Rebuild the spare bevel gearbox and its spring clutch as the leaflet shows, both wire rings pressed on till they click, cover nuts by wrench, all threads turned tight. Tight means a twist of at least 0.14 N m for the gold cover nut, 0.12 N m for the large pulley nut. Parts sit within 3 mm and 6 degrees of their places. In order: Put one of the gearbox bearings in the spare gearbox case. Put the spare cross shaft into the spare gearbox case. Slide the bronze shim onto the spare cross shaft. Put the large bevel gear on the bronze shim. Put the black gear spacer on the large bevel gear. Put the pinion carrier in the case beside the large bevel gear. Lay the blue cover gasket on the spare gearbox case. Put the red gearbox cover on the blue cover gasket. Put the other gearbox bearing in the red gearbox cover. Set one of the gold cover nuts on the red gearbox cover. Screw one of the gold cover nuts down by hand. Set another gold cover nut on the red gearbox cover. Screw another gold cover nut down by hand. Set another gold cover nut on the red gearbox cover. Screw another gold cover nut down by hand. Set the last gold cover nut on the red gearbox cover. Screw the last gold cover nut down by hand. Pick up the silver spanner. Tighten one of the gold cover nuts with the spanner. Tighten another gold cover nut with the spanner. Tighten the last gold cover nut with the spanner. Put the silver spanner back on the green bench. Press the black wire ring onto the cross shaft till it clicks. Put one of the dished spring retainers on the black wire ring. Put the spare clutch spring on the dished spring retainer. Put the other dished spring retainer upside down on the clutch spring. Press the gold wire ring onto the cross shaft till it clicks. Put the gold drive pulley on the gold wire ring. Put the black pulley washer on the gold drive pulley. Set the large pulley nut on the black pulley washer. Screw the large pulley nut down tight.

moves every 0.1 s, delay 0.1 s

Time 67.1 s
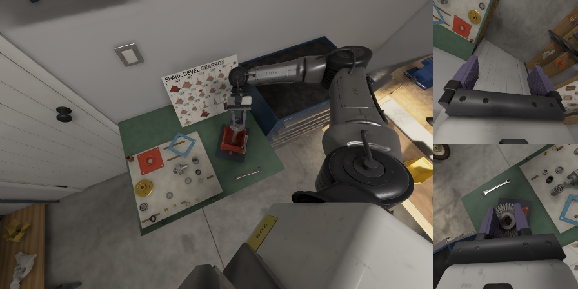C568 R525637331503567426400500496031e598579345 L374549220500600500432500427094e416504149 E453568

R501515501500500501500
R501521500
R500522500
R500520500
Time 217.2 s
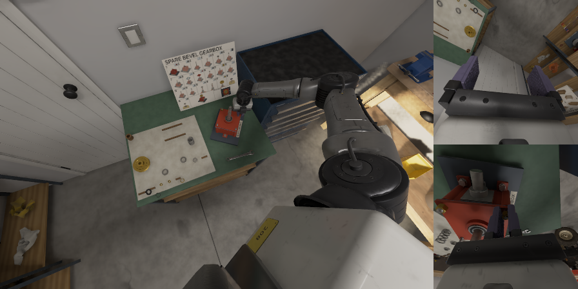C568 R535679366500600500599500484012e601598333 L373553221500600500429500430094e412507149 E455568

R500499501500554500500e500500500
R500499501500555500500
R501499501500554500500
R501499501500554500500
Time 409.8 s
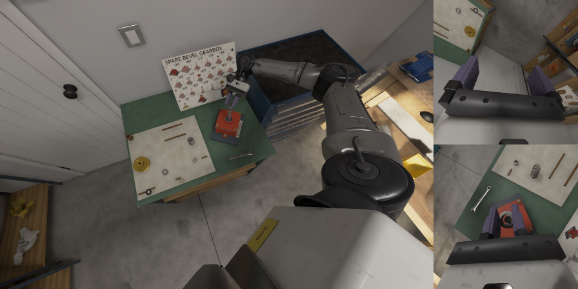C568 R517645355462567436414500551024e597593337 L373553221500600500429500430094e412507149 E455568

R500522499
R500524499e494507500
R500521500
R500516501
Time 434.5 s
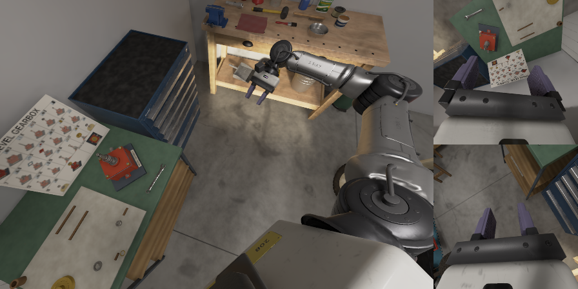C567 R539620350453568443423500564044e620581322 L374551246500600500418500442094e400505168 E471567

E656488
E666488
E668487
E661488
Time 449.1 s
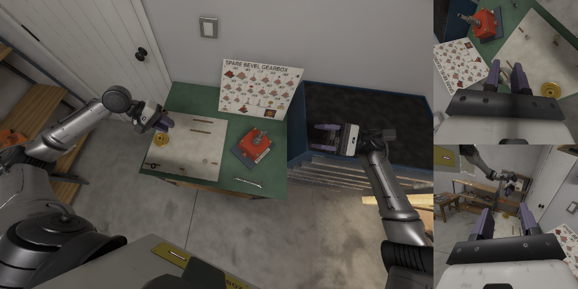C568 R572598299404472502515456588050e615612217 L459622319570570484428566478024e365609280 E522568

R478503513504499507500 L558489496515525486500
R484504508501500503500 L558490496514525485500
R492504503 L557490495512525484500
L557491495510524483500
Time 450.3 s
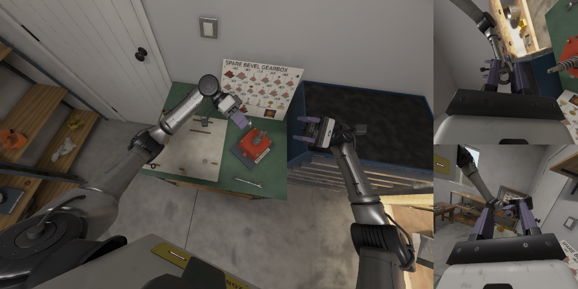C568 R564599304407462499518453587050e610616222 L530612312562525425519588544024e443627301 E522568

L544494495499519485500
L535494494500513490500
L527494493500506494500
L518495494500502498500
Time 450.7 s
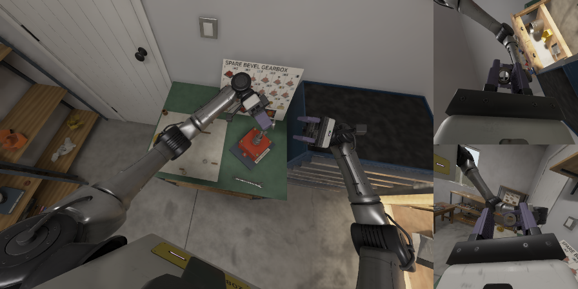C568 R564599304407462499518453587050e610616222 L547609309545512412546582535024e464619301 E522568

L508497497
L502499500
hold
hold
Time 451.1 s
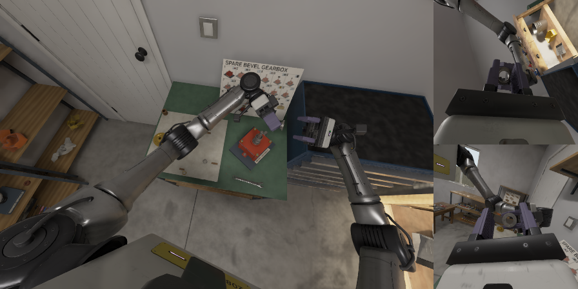C568 R564599304407462499518453587050e610616222 L550608308544512411547582534024e466618301 E522568

hold
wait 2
R493502504
R486504507e495501508
R484505507
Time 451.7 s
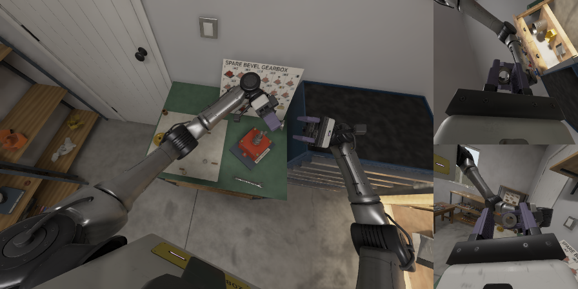C568 R562599305407462499518453587050e609617224 L551608308545512411547582534024e466619301 E522568

R487505505
R489505505
R490504504
R494502502
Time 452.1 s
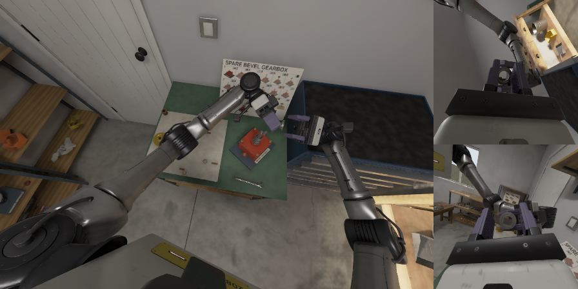C568 R557601307407462499518453587050e607618226 L550608308545512411547582534024e466618301 E522568

hold
hold
R500500500500500500478
hold
hold
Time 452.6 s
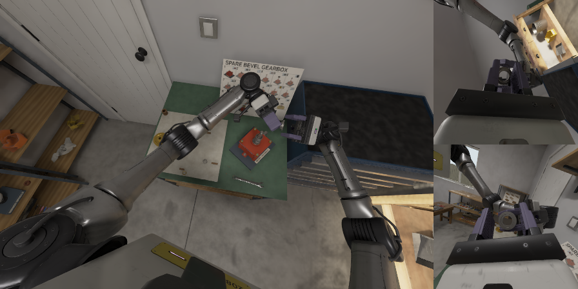C568 R556602307407462499518453587050e606618226 L550608308545512411547582534024e466618301 E522568

hold
hold
hold
hold
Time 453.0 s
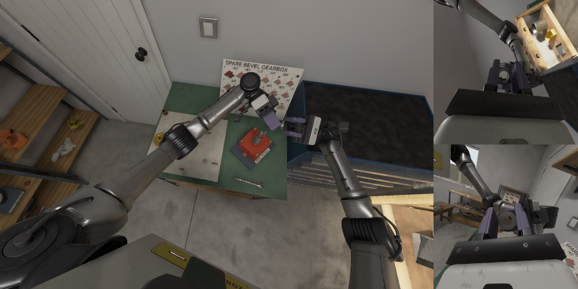C568 R556602307407462499518453587034e606618226 L550608308545512411547582534024e466618301 E522568

R500500500500500500493
hold
hold
hold
hold
hold
L500500500500500500512
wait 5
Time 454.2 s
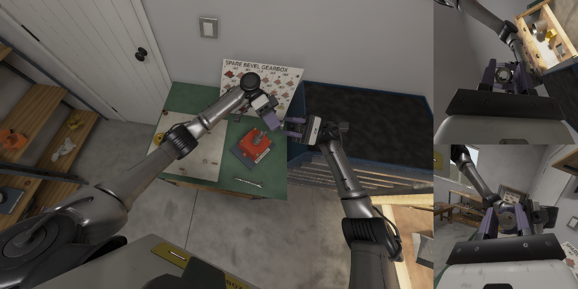C568 R556602307407462499518453587034e606618226 L550608308545512411547582534036e466618301 E522568

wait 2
R508499499499501497500 L488505505e488502504
R514499499496504493500 L474510509502500500500
R508506505492508486500 L460514510507501502500
R497515512488511480500 L452514505512503504500
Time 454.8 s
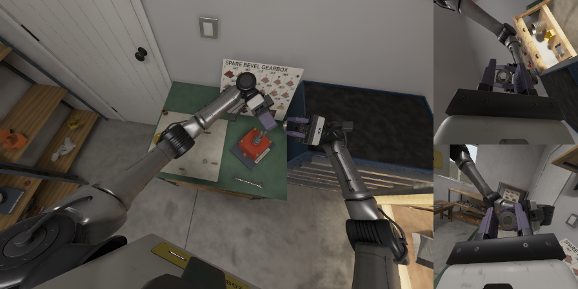C568 R559602307405469504518456588034e611615223 L543611311545514412546581536036e458621302 E522568

R490521517486513477500 L446515503518503506500e447501512
R489523518485514477504 L442515501522504507500e439494514
R489525518484515477500 L441515500523505508500e436486515
R490527518482515477500 L440515499523505508500e437482512
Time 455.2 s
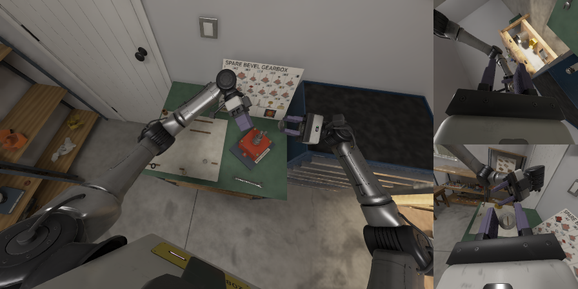C568 R555610314403503525523468592033e616606222 L521617312538541417542572555036e434619308 E522568

R491530518481514479500 L441514500523505508500e440483506
R491532518480514480500 L440514500524505508500e441479503
R491535516480514480500 L441514501524504508500e441475500
R492534515480513481500 L440513501523504508500e443476495
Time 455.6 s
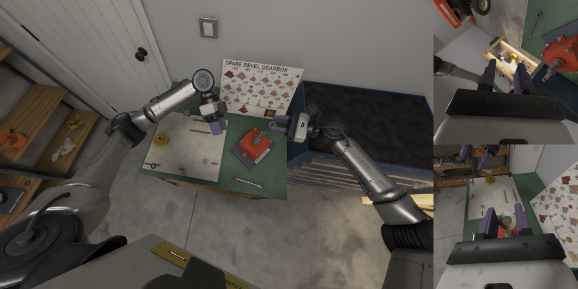C568 R552623321416539538535486593033e618594229 L496623312527570434539555574036e409611309 E522568

R493533513482512484500 L441513502523504508500
R495531511485510487500e489475527 L441513501523505508500
R497527506490507492500 L441512502523505508500
R499522503495503496500 L441511502523504509500
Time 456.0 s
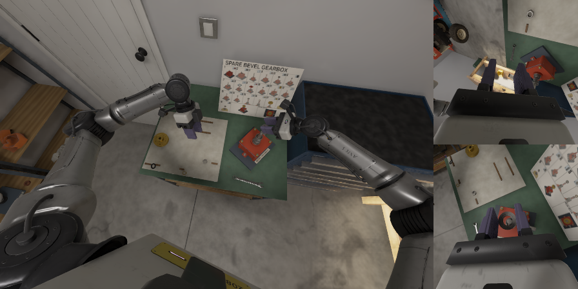C568 R549637327433564537548499588033e614585240 L472629312515591461539531587036e386602303 E522568

R500514500 L442511501523504508500
L445511501522504508500
L455508502518503506500
L468505502513503505500
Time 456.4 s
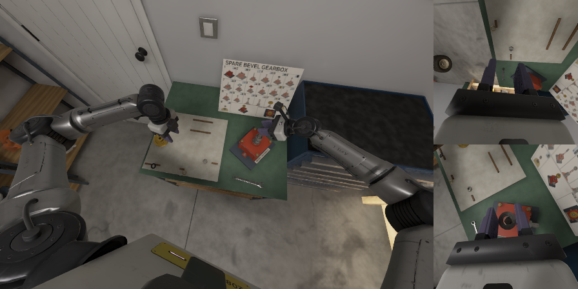C568 R549642327435566536549500587033e614586240 L448633313503600491542507591036e367592293 E522568

L483503501
L494501500502500501500
hold
hold
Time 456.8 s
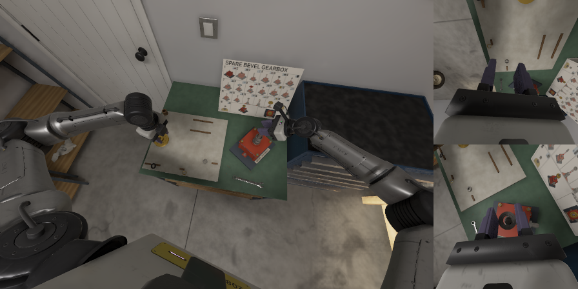C568 R549642327435566536549500587033e614586240 L442634314500600500543500590036e364589290 E522568

hold
hold
R500508500
R501516499501500499500
R500523499
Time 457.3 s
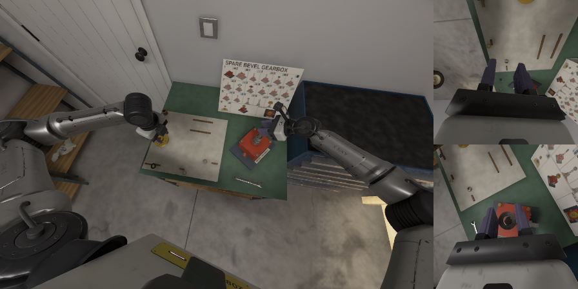C568 R549644327435567536549500587033e613588240 L442634314500600500543500590036e364589290 E522568

R501524499
R500522500
R500517500
R500513500
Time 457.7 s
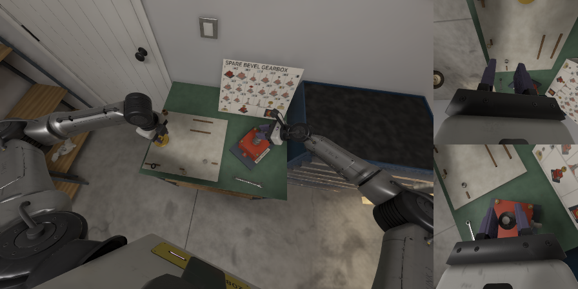C568 R549653327435567537549499587033e611594240 L442634314500600500543500590036e364589290 E522568

R501509500
R500505500
hold
R500500500
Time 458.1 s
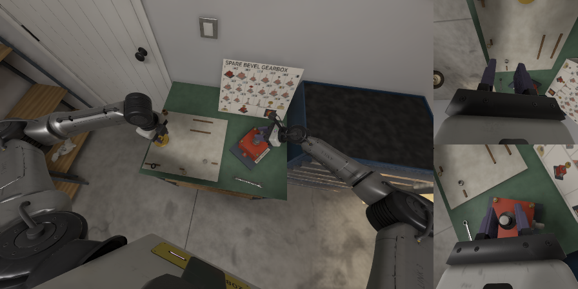C568 R549656327435567537549499587033e610595240 L442634314500600500543500590036e364589290 E522568

hold
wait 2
R500501500
R500502500
hold
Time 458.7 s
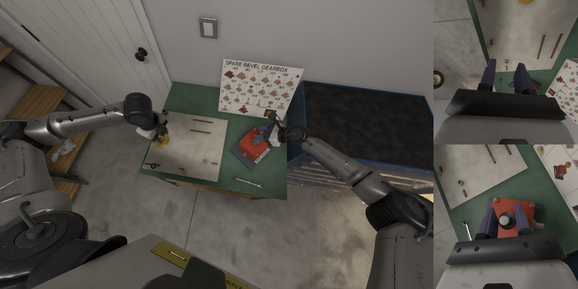C568 R549657327435567537549499587033e610596240 L442634314500600500543500590036e364589290 E522568

hold
hold
R500500500500500500512
hold
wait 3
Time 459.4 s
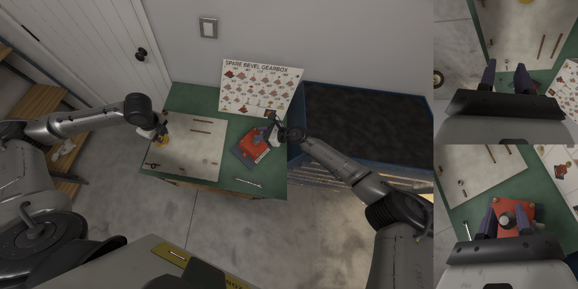C568 R549657327435567537549499587044e610596240 L442634314500600500543500590036e364589290 E522568

hold
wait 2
R500490500
R500479500
R501469501
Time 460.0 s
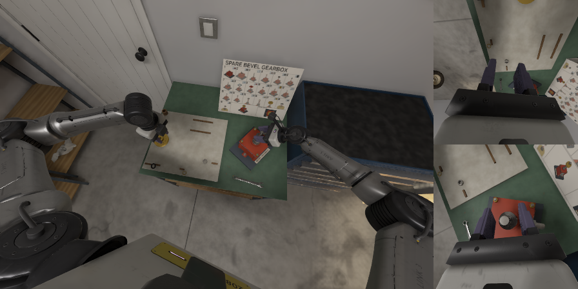C568 R549654327435567537549499587045e611593240 L442634314500600500543500590036e364589290 E522568

R500466500
R500469500
R500478500
R500488500
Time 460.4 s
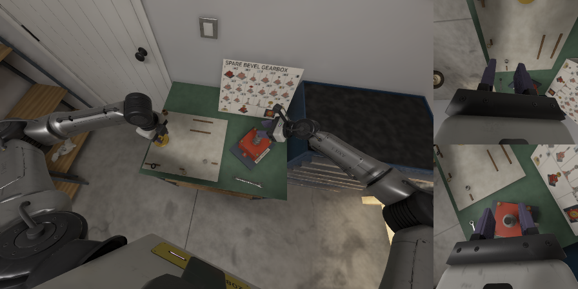C568 R549642327435567537549499587045e614586240 L442634314500600500543500590036e364589290 E522568

hold
hold
hold
B499500503
B499500512
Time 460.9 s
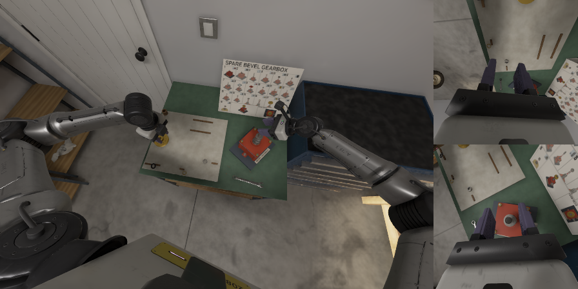C568 R549640327435567537549499587045e614585240 L442634314500600500543500590036e363589289 E522568

B500500525
R499500500 B501500539
B501500551
B500500561
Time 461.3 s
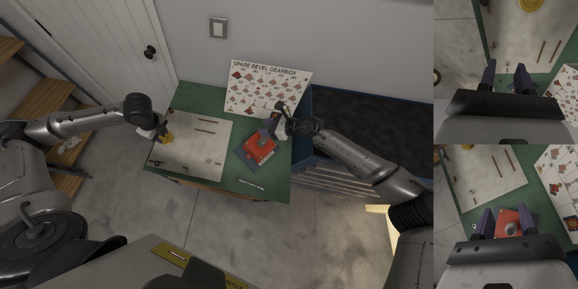C568 R544643332434567534544499590045e612589251 L438638314500600500539500592036e359593283 E522568

B500500569
B500500574
B500500578
B500500578
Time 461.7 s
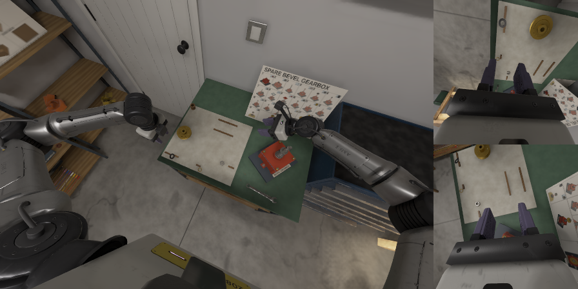C568 R542642331433567533543499590045e610587252 L435636311500600500537500593036e356591279 E522568

B500500576
B500500572
B500500564
B500500555
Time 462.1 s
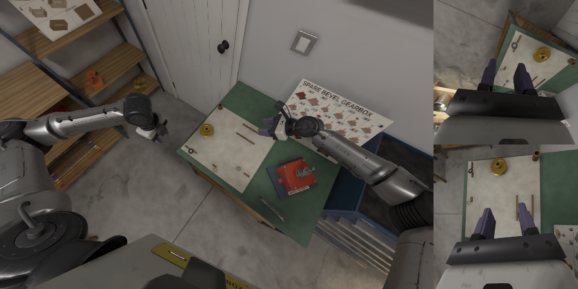C568 R544642329433567533543499590045e614588249 L438637310500600500537500593036e360592278 E522568

B500500544
B500500531
B500500518
hold
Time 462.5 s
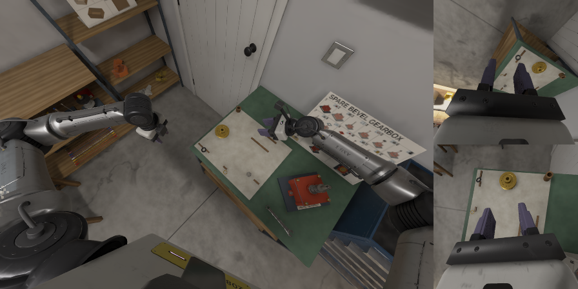C569 R553641325434567535547499588045e620586240 L446635310500600500541500591036e369590284 E522568

hold
hold
hold
hold
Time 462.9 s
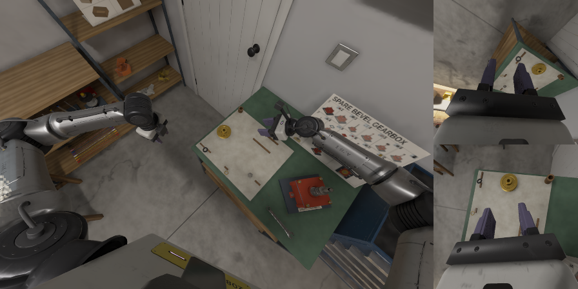C569 R555641324435567536548499588045e621586238 L448635310500600500542500591036e370591286 E522568

E494500
E472500
E440500
E405500
E379500
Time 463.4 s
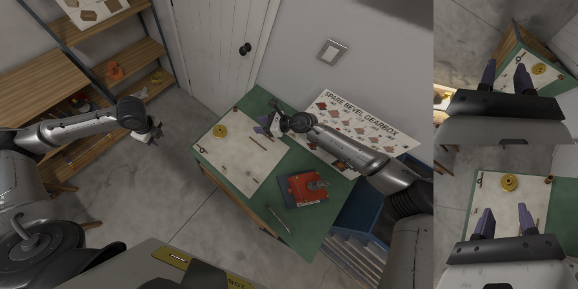C569 R550641327433567533543499590045e621586244 L444635307500600500537500593036e368591278 E515568

E366500
E369500
E389500
E422500
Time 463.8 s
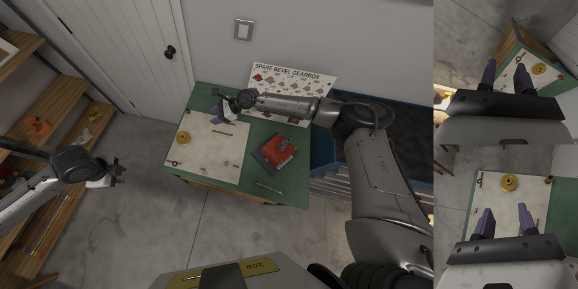C568 R493641341426567497496499600045e594587302 L408636274500600500489500599036e354591213 E484568

hold
hold
hold
hold
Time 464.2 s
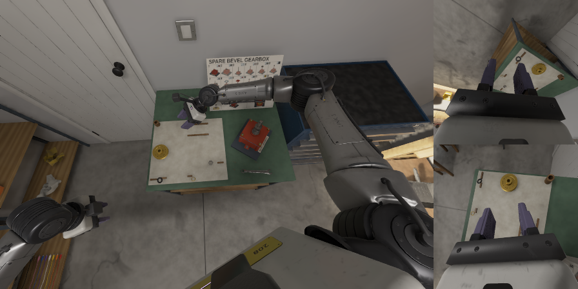C568 R464641334431567473463499593045e573587330 L406636243500600500457500590036e376591167 E472568

hold
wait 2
R501504489500493500488
R502509476500485500500
R504515463500478500500
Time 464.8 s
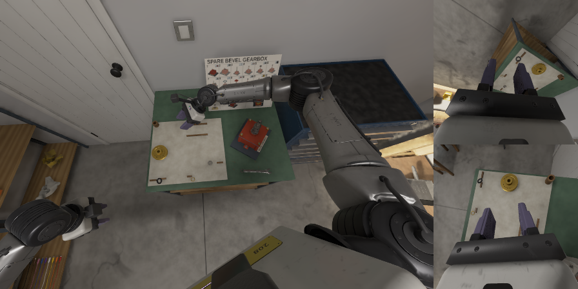C568 R463642331433567468456499590045e571589330 L406636242500600500456500590036e376591166 E472568

R505519456500473500500
R505523453499470500500
R505525453499470500500
R505528454500470499500
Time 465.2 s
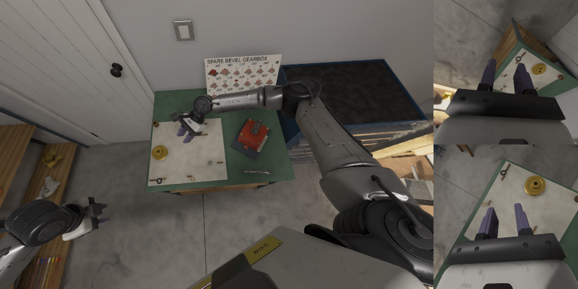C568 R465650313450566444425499566033e565598328 L406636242500600500456500590036e376591166 E472568

R506531455500470499500
R506534456500471500500e470518490
R506536457500473500500
R506537460500474499500
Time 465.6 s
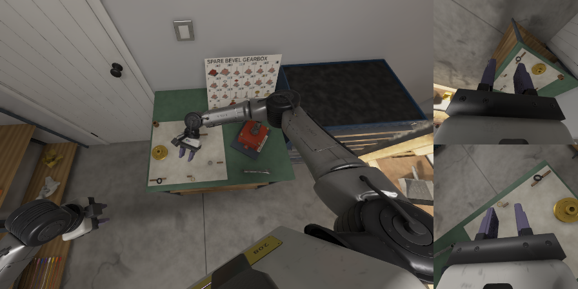C568 R468664294478567429404499529033e553605323 L406636242500600500456500590036e376591166 E472568

R506537463500475499500
R505533470500479500500
R504529477500485500500
R503525488501491500500
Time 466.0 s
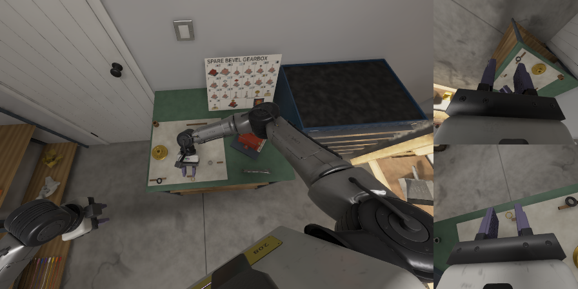C568 R470678280502566425400500497033e542613316 L406636242500600500456500590036e376591166 E472568

R501522495
R500513499
R500505500500500500500
hold
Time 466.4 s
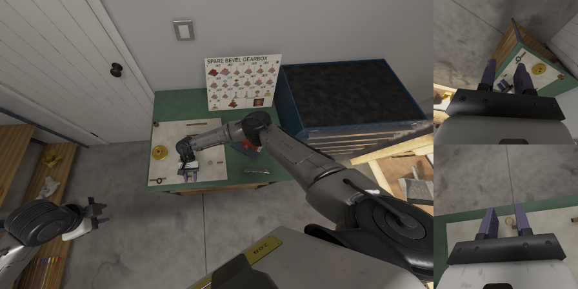C568 R471686278506567426400500491033e540616314 L406636242500600500456500590036e376591166 E472568

hold
hold
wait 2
R500509500
R501518501
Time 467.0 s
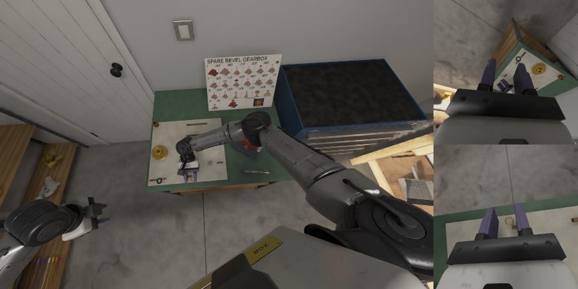C568 R470687278506567426400500491033e539617313 L406636242500600500456500590036e376591166 E472568

R501522500
R500519500
R500516501
R500513500
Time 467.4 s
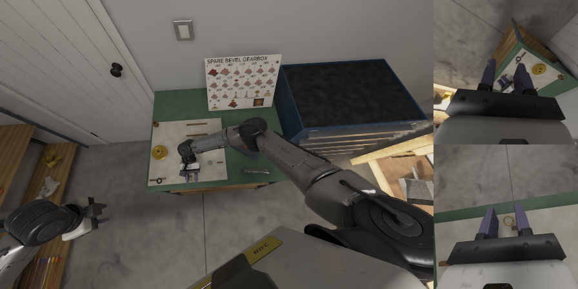C568 R471695278506567426400500491033e537621309 L406636242500600500456500590036e376591166 E472568

R500508500
hold
hold
R501501500500500500481
hold
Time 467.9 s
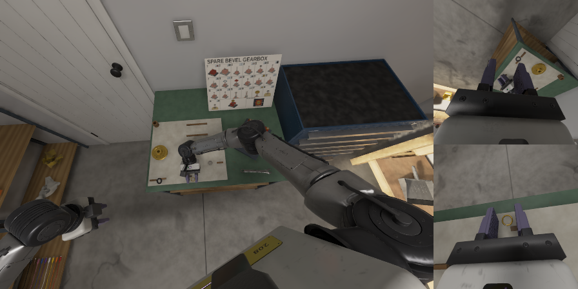C568 R471696278507567426400500491033e537622308 L406636242500600500456500590036e376591166 E472568

hold
hold
hold
hold
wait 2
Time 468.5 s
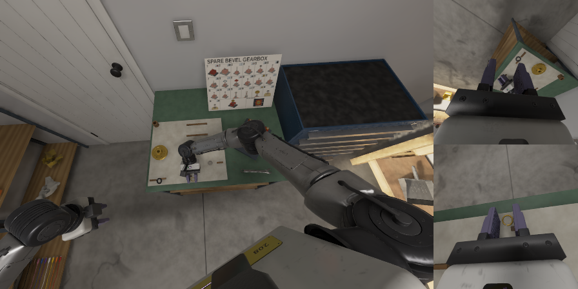C568 R471696278507567426400500491022e537622308 L406636242500600500456500590036e376591166 E472568

hold
hold
R502488501500500500492
R505475504
R516467513501501500500e524477524
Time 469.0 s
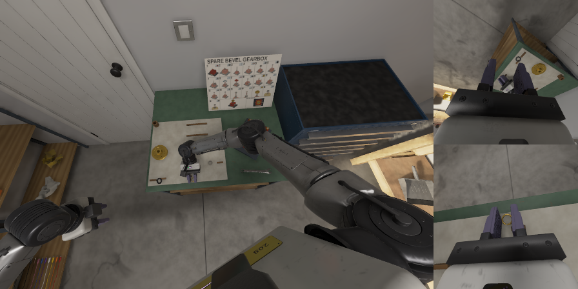C568 R471693278507567426400500491021e539620311 L406636242500600500456500590036e376591166 E472568

R528467521500501500500e534475527
R536467527499502500500
R539469528
R538469528
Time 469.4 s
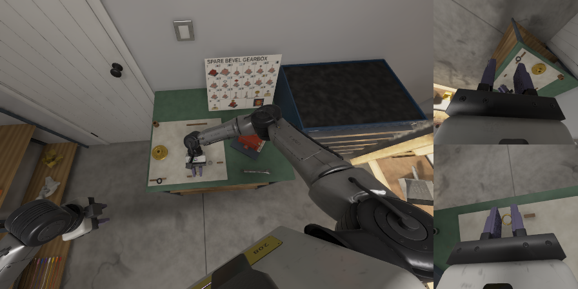C568 R483680287505567426400500493021e555610322 L406636242500600500456500590036e376591166 E472568

R538469528500501500500
R538470528
R539471528500502499500
R540472528e540477506
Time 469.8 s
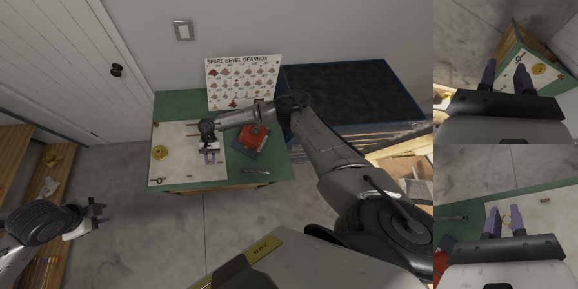C568 R499667299503567426400500495021e573600327 L406636242500600500456500590036e376591166 E472568

R540473529499501500500e538476504
R540475530499501500500e537478501
R541477530e535479499
R541478530500501500500
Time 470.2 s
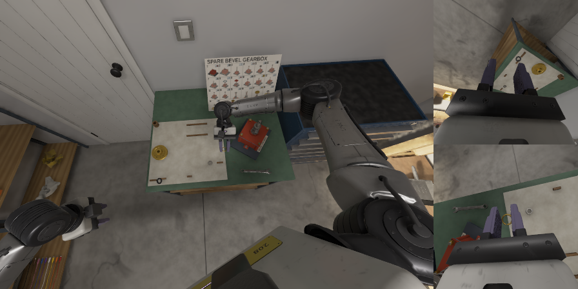C568 R516656311502567426400500497021e589591327 L406636242500600500456500590036e376591166 E472568

R542479531500502500500
R542481531
R543482531500501499500
R543483531500501499500
